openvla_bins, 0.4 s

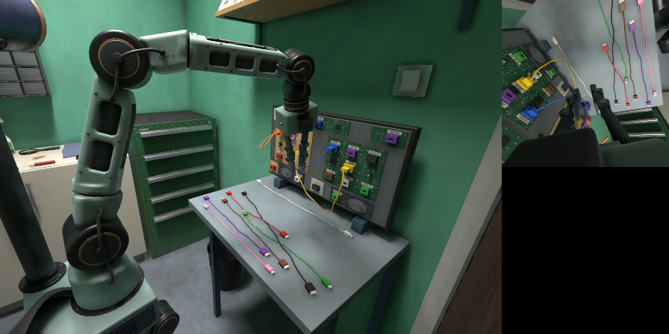R 141 -17 702, 14 75 64, -90 37 -24, 26. Base. Camera 488, 2 -93 -37

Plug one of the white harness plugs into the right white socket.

126 119 120 128 128 128 47 128 128 128
